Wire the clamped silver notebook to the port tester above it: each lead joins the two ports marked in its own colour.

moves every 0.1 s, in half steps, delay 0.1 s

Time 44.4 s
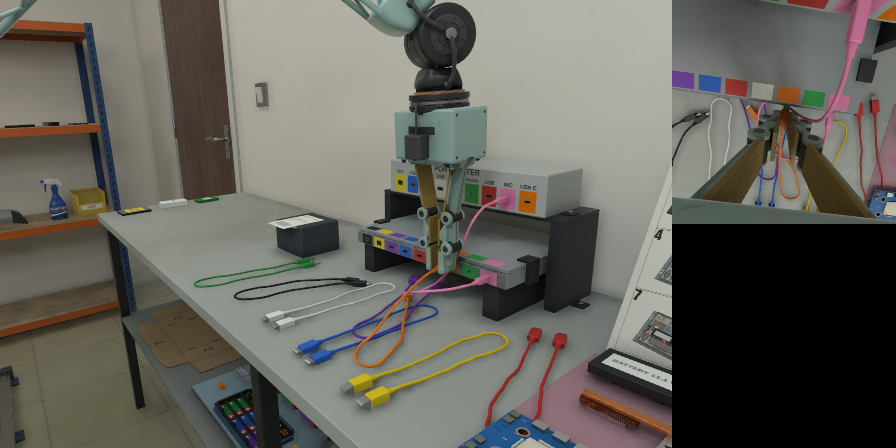C515 R543564435503600502560500420011e441418420

R505500503
R504500502499500497500
R504496500493500492500
R505492498486500488500
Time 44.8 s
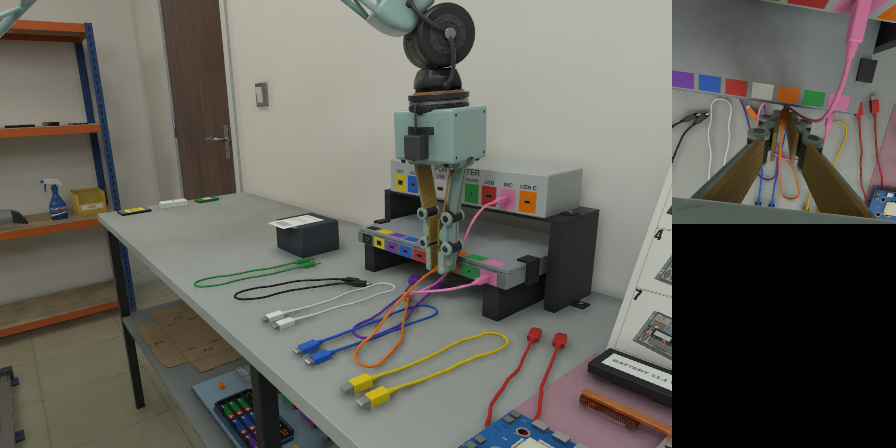C515 R543564435505600502560498420011e439416421

R507494499487500489500
R506500501
R504508502
R504510502
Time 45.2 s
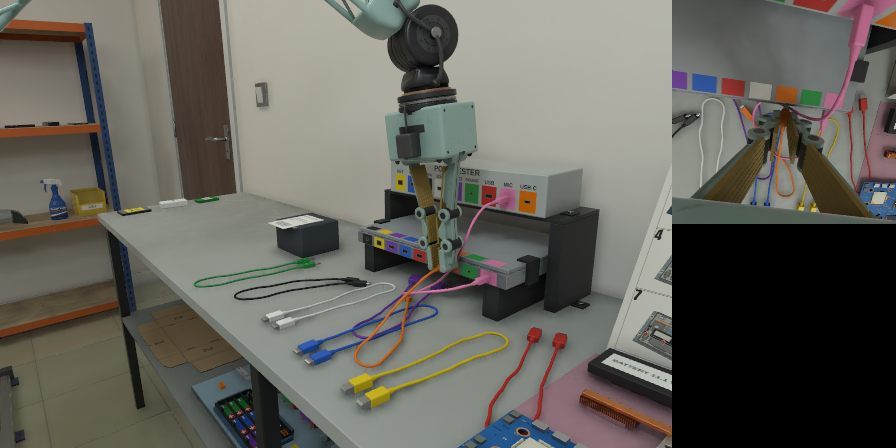C515 R544563435510599495559490420011e438415423

R504506502
R504496502502500501500
R504494506510500507500
R504496509517500511500
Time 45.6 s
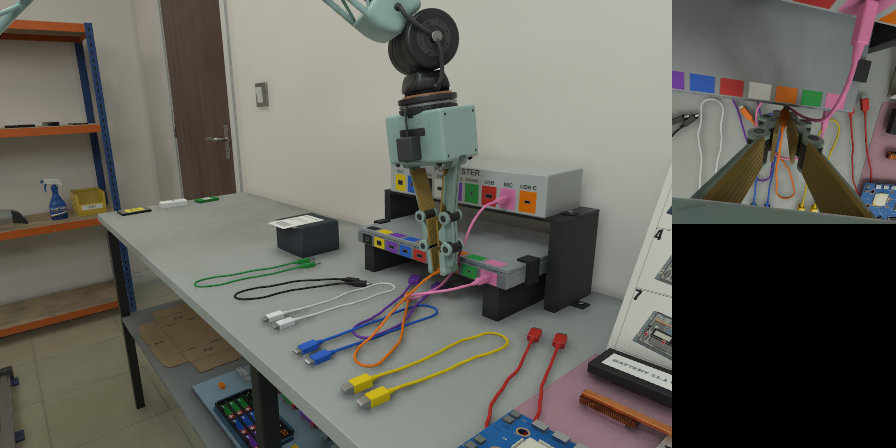C515 R544564435508600495559491420011e439417422

R507500508515500505500
R506500505507500499500
hold
hold
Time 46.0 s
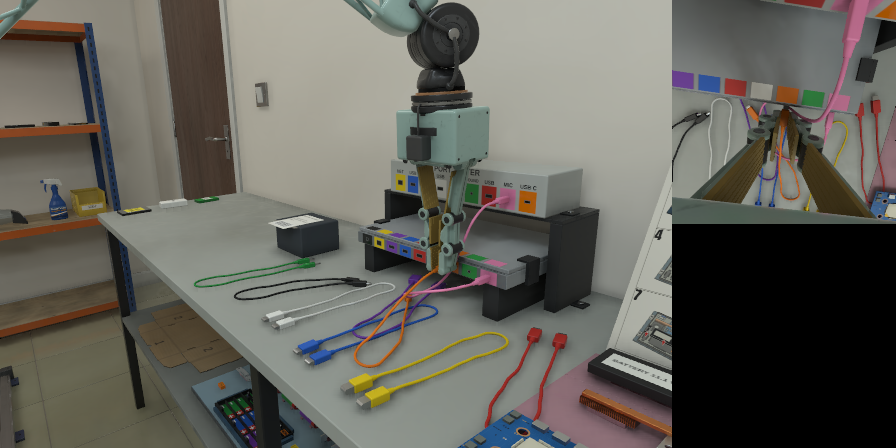C515 R543564435503600503559501420011e441418420

R511500510
R514500512
R517500515
R521500517
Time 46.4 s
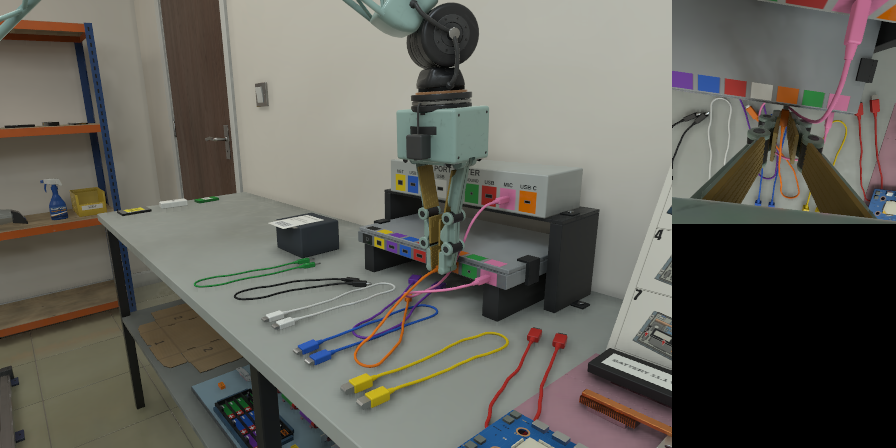C515 R543564435502600502559500420011e442419420

hold
R520500514
R513500509
R506500505
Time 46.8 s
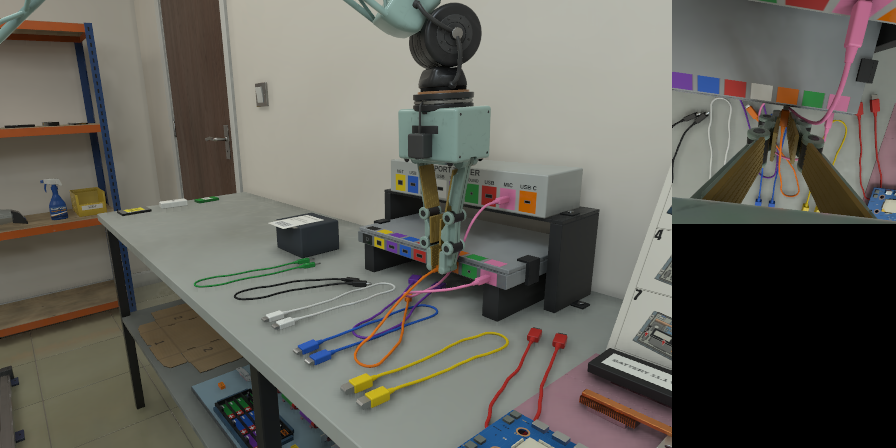C515 R544564435501600501559500420012e442419420

R504500504
hold
hold
R497498501
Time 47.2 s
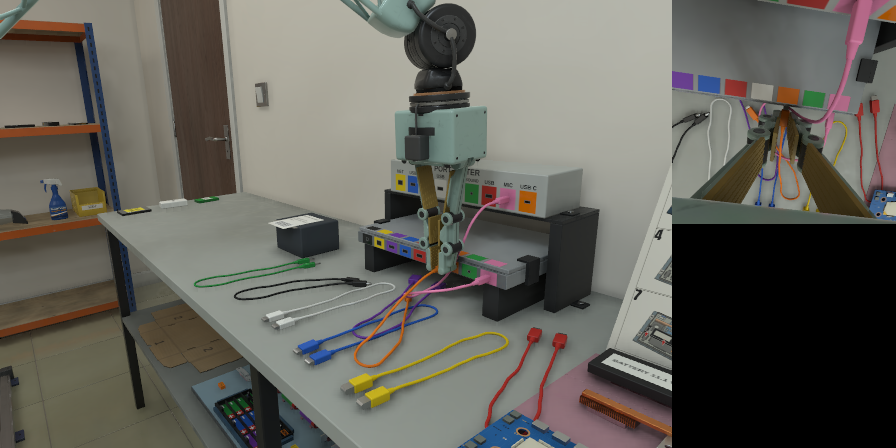C515 R543564435503600502559500420011e441418420

R491498496
R485498490
R486500488
R490500493
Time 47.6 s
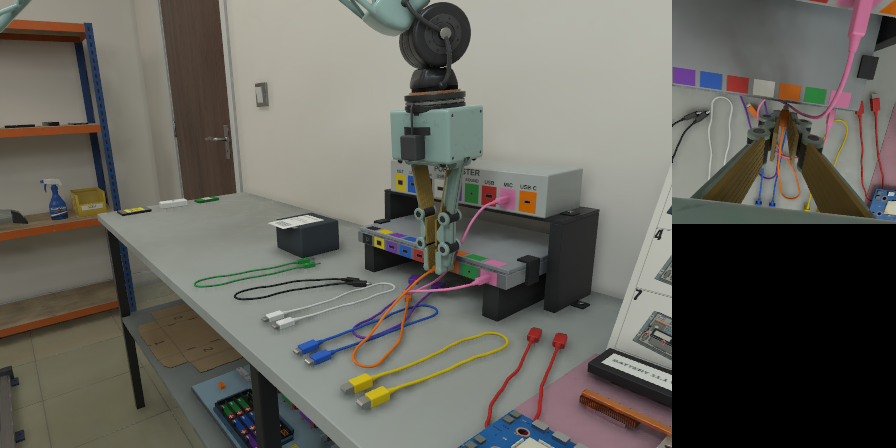C515 R541564434505600503560500420011e439415419

R496500498
hold
hold
R505498503
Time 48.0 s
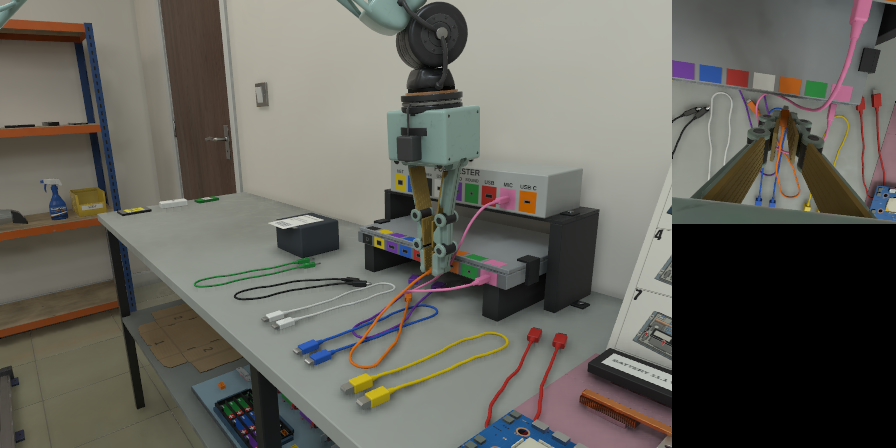C515 R540564433504600503560500420011e439415418

R510494507
R512496508
R510498507
R508502506
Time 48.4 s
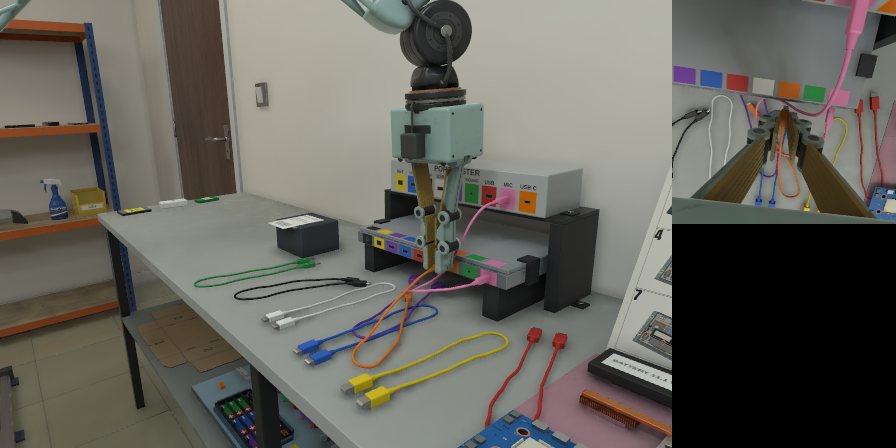C515 R543563435504600503560500420011e440417419

R508500506
R507500504
hold
hold
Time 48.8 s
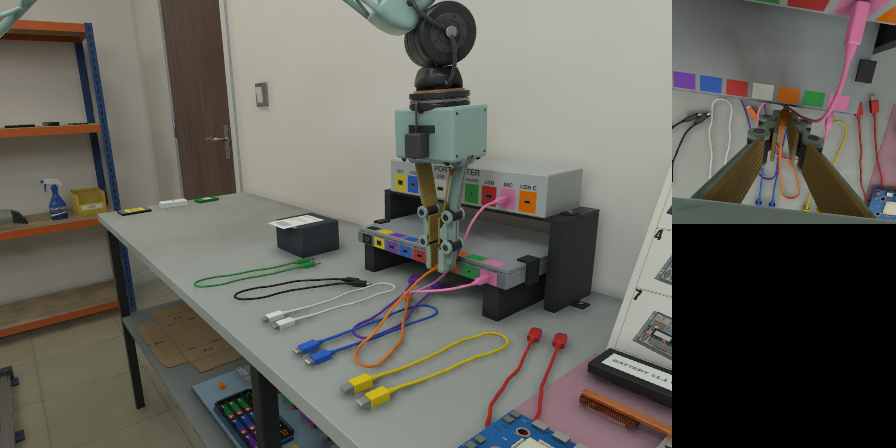C515 R543563435503600503560500420011e441418420

hold
R502498501503500499500
R499494502509500504500
R497492505517500511500
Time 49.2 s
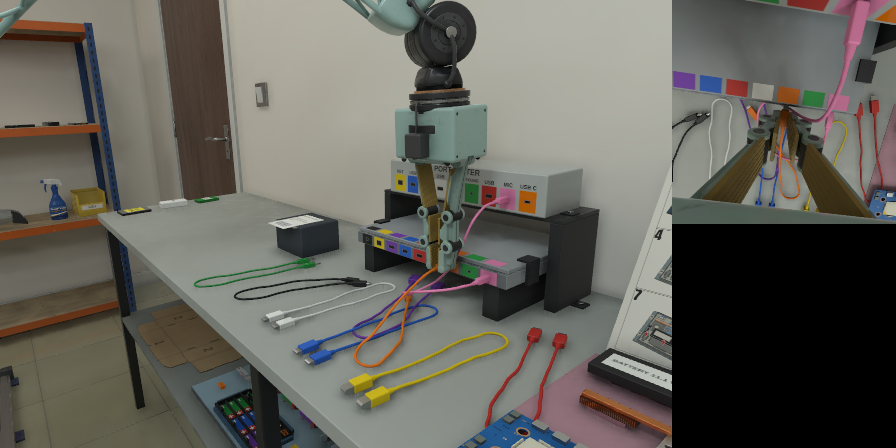C515 R543563436503600504560501420011e441418419

hold
R502504501507500504500
R502508501
R502512501
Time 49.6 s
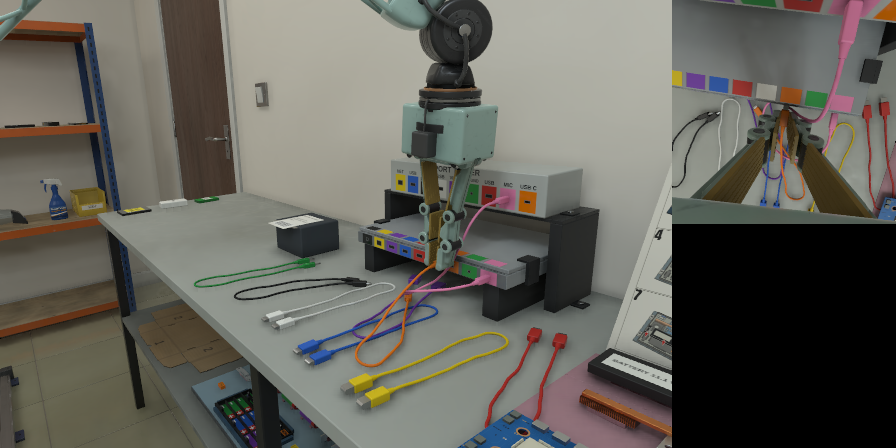C515 R543563436498599511559510420011e443420416

R502506501
R502498501498500499500
R504496500490500493500
R509498500484500487500
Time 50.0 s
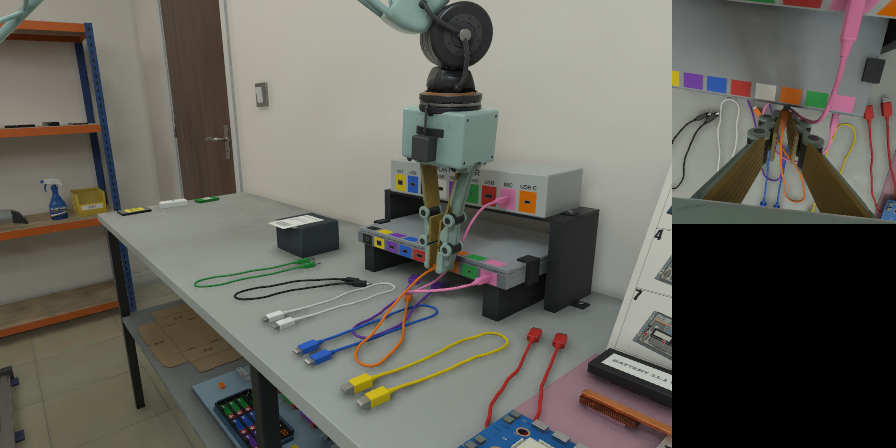C515 R543563436498600510559509420011e442419417

R509498500487500489500
hold
hold
R511498505
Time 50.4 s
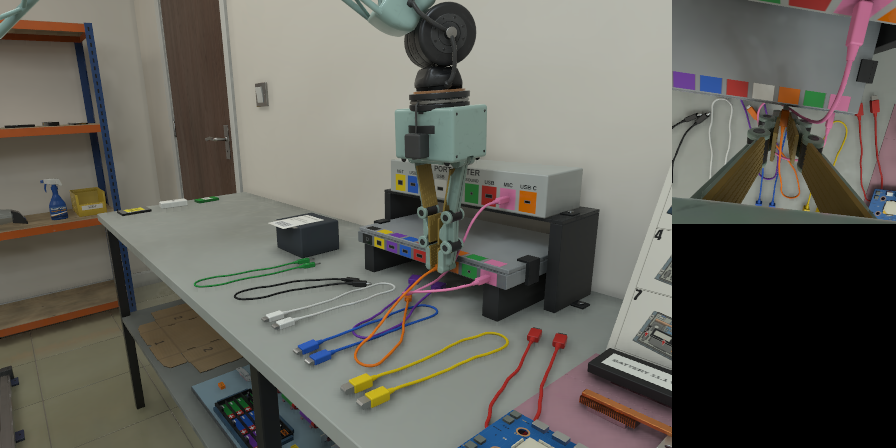C515 R543563436503600502560500420011e441418420

R514498507
R517498511
R521498513
hold
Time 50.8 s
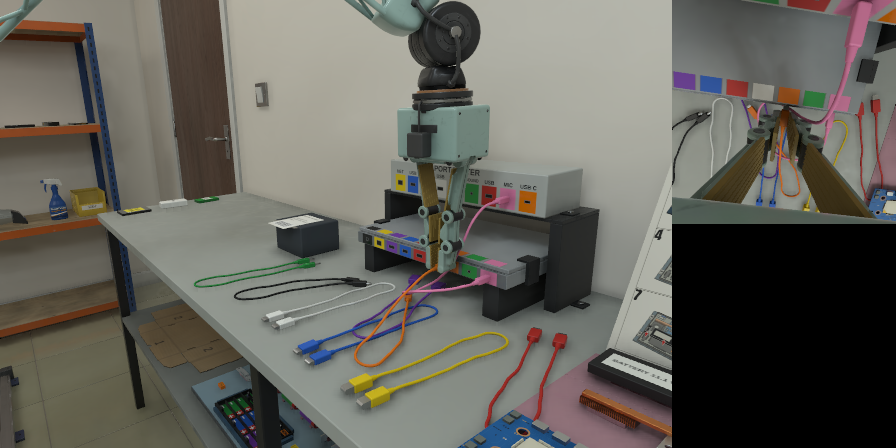C515 R543563436501600502559501420011e442419420

hold
R513498506
R506498501
R506498501
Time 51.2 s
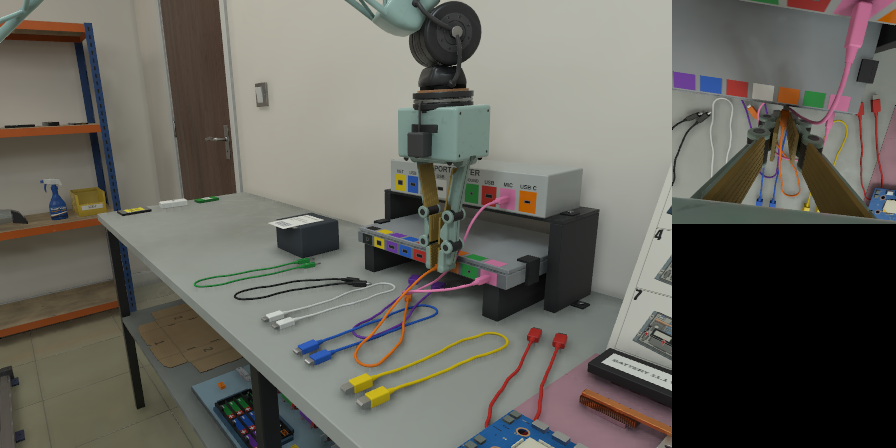C515 R543563436502600502559500420011e441418420

R505498503
hold
hold
R497498496
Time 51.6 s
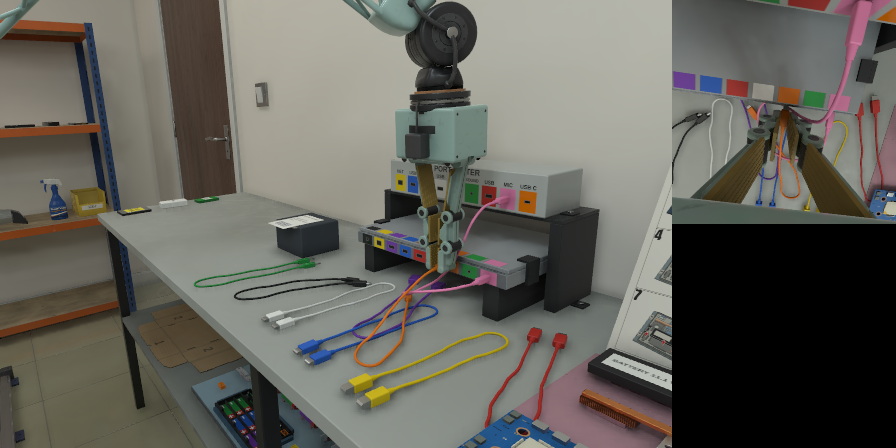C515 R543563436503600502560500420011e441418420

R491498491
R486498488
R485500490
R490500493
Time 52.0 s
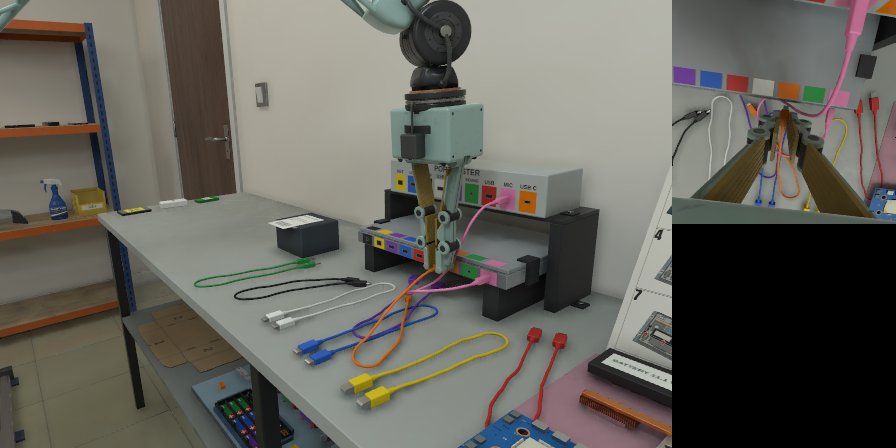C515 R541563434504600503560500420011e438415418

hold
hold
hold
R495482511498500504500
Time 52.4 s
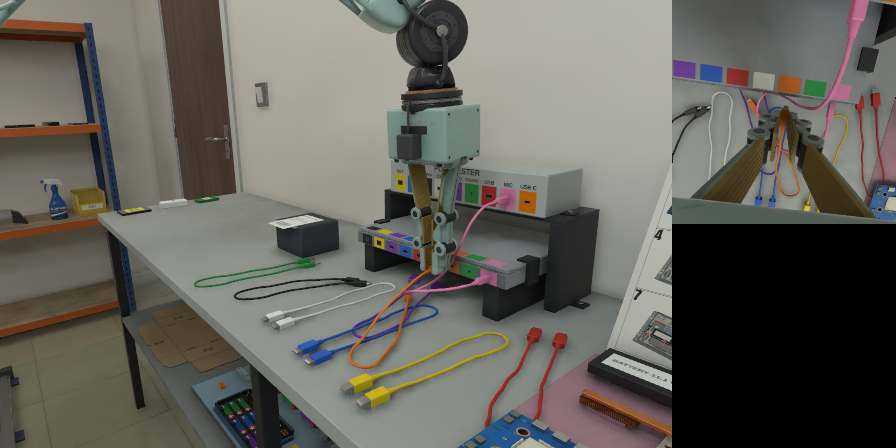C515 R540563433504600503560500420011e438415418

R489466521496500504500
R493468528495500506500
R506482528496500504500
R525496530
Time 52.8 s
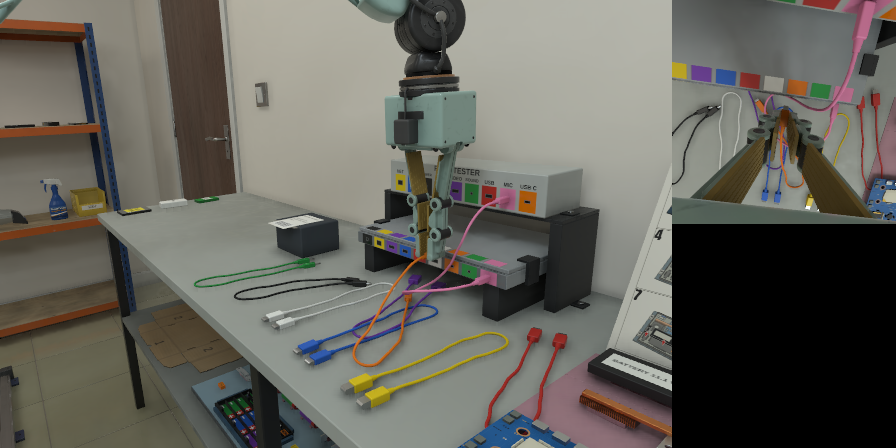C515 R539557438501600500559499420011e437415422

R540498536
R547502532
R545502522500500500500
R538502505
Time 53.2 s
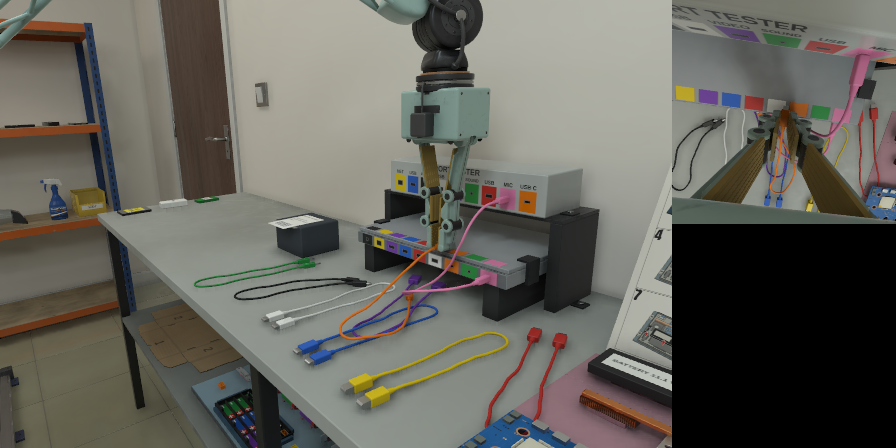C515 R549557445499600499560500420011e444423426

R530502490
R515500479
R504500473
R482500469
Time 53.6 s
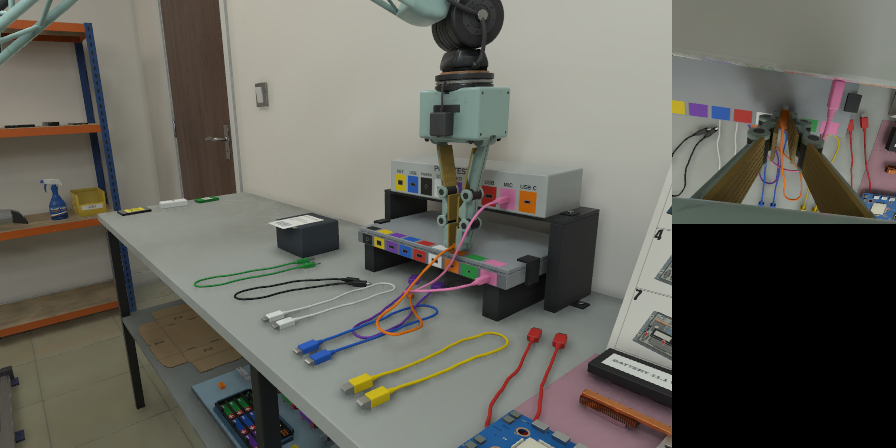C515 R553557441500600500560500420011e446425424

R463500466
R455498469
R458502472
R470514483
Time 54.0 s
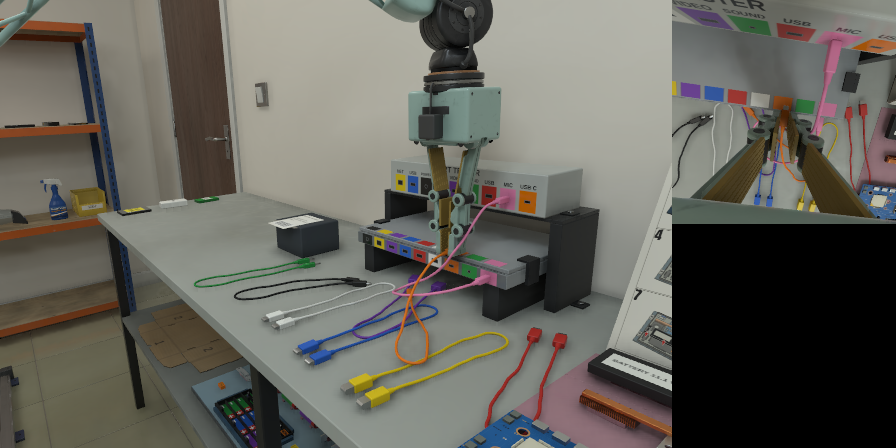C515 R544557435501600500560499420011e440417420

R485526495
R495534502
R500530504
R500518504
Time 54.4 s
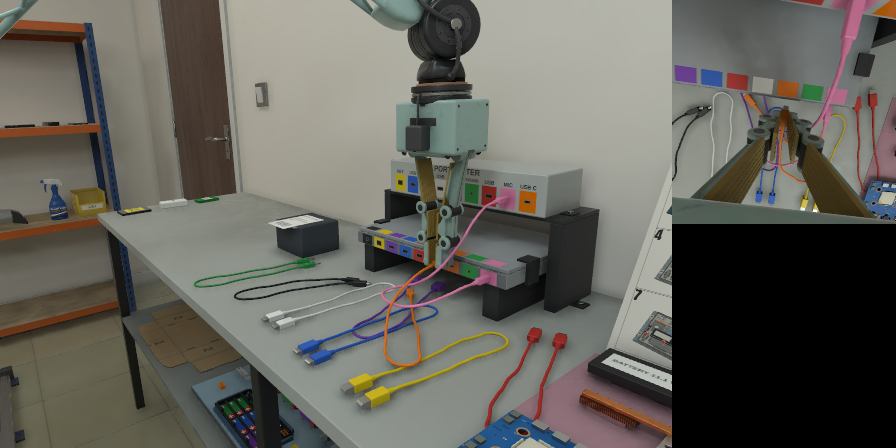C515 R542563434500600500560500420011e442419420

R499508502
R500502500
hold
hold
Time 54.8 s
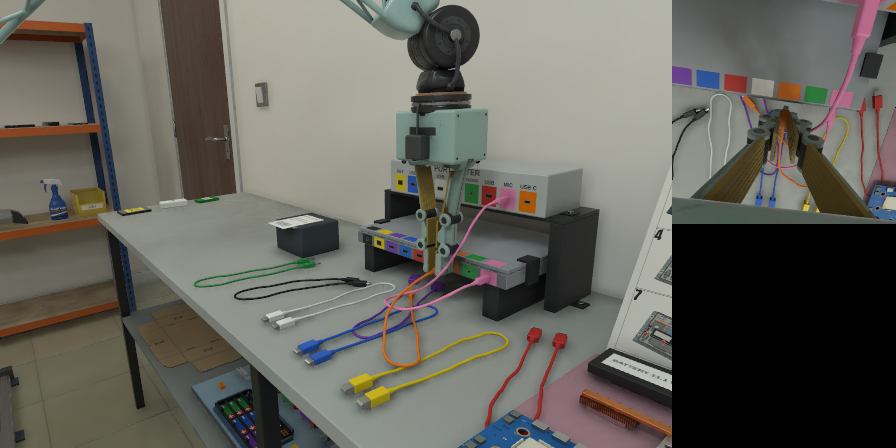C515 R542565434500600500560500420011e442419421

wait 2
R502500501
R505500503
R508500506
R510500507
R510500507
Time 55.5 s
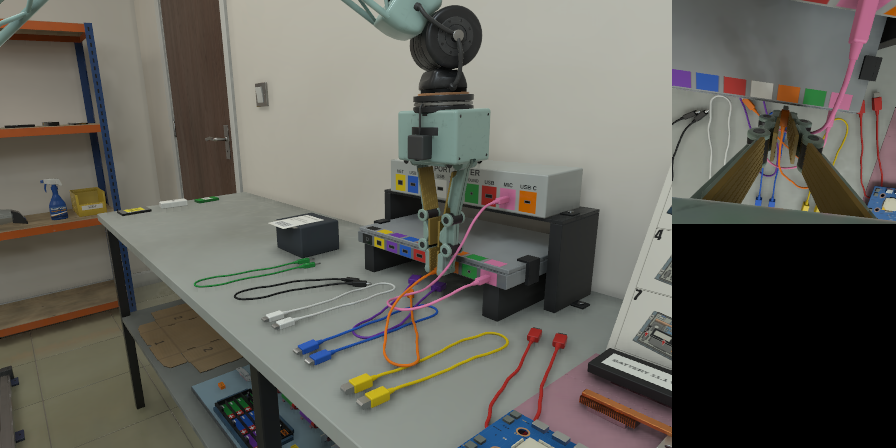C515 R543565435500600500559500420012e443421421

hold
hold
hold
R506498505
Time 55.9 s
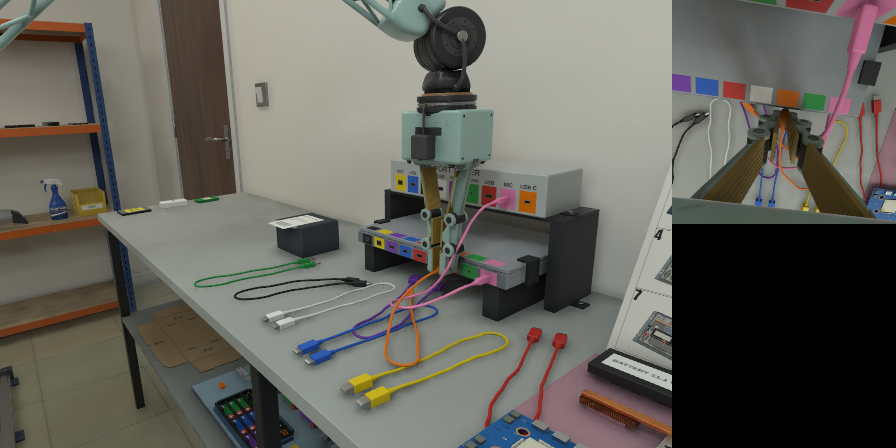C515 R544565436500600499559500420011e443421421

R512498508
R513498509
R513498509
R512500508
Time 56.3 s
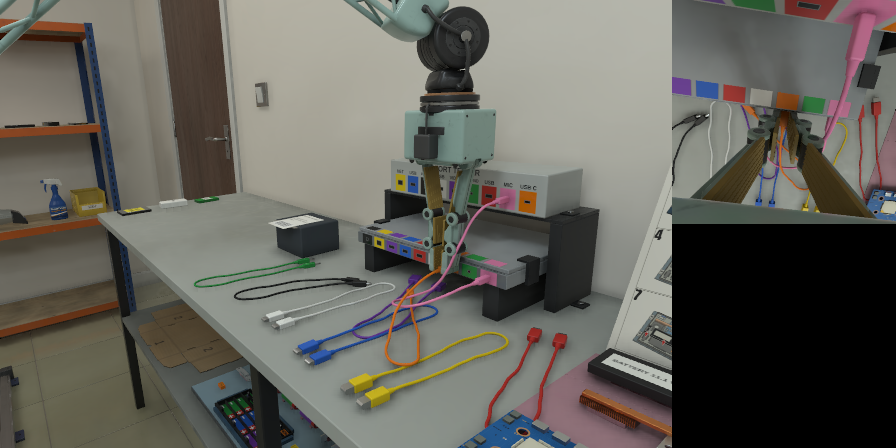C515 R545565436498600499559500420011e445423422

R510500507
R504500502
R497500496
hold
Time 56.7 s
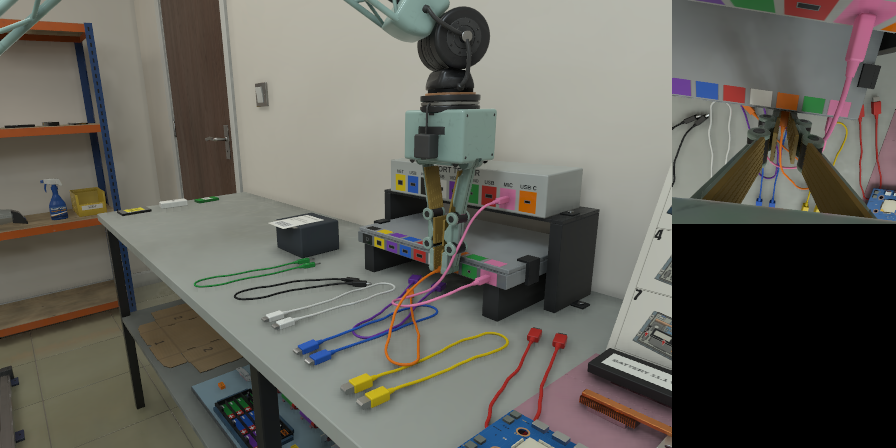C515 R545565436500600500559500420011e443421422

R496498498
hold
hold
hold
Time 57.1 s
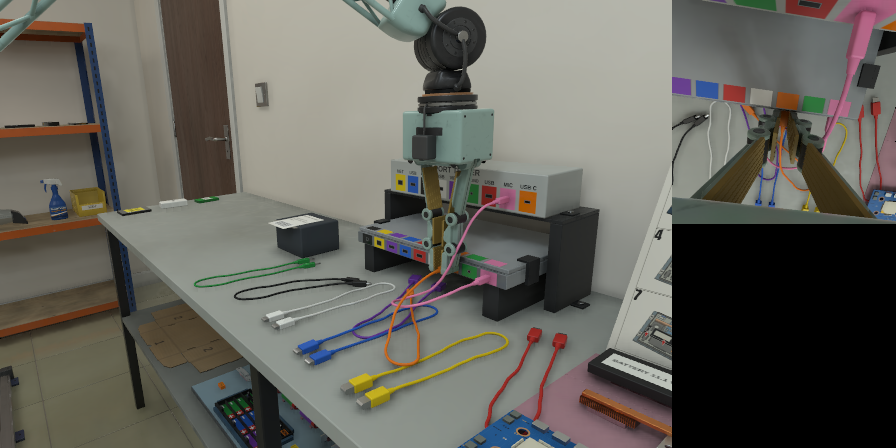C515 R545565436500600500559500420011e443421422

R496498498500500500510
R496498498500500500507
hold
hold
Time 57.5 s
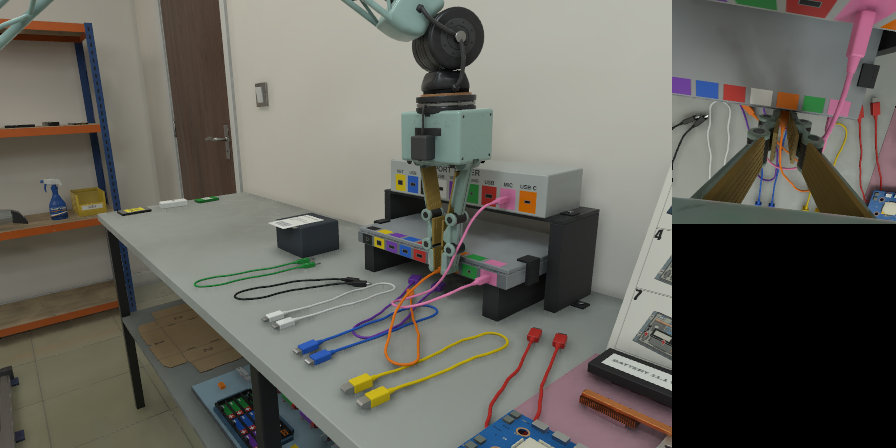C515 R545565436501600500559500420017e443421421

hold
hold
R500484500
R498456499
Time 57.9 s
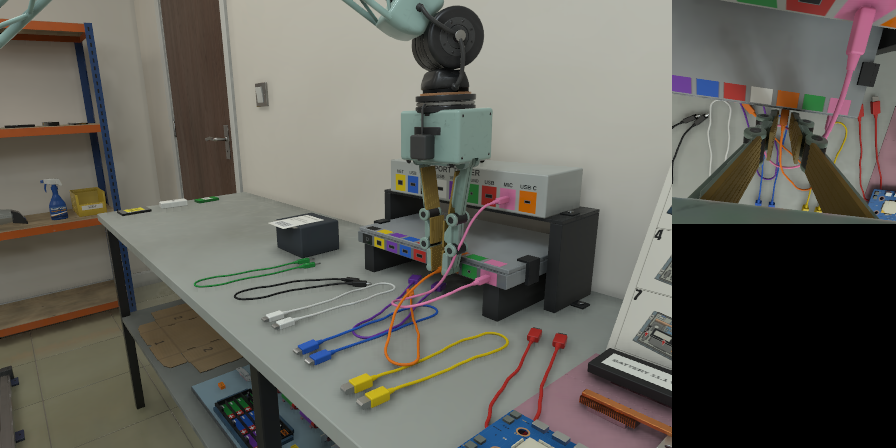C515 R544562436500600500559500420019e442420421

R496422498
R494396495
R489386499499498502500
R482392509501494503500
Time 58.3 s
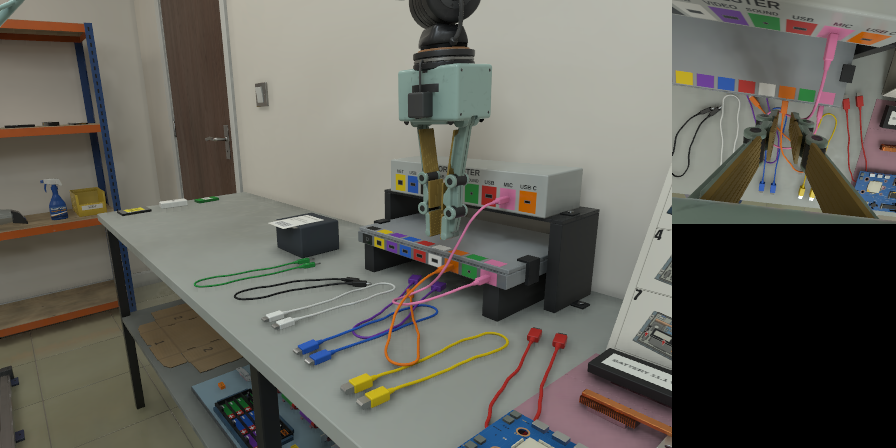C515 R542540436501600500560499420019e435411420

R479420523501472503481
R476454535499440502500
R473486545499418502500
R473500549499412502500
